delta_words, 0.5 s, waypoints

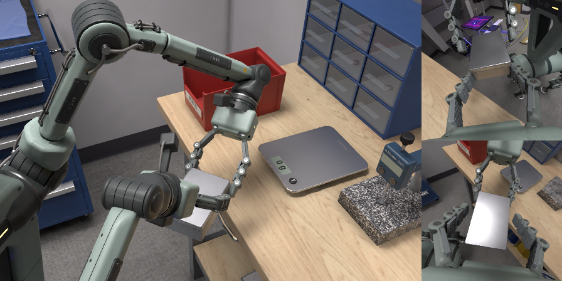R -24 588 521, 31 69 66, 91 0 -42, 100. L 3 623 574, -36 49 -79, -91 1 42, 79. Camera 729, 0 67 75, 100 0 0

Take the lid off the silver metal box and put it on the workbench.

R right 1 up 1 away 2 tipaway 0 close 34 L up 1 tipaway 0 close 12
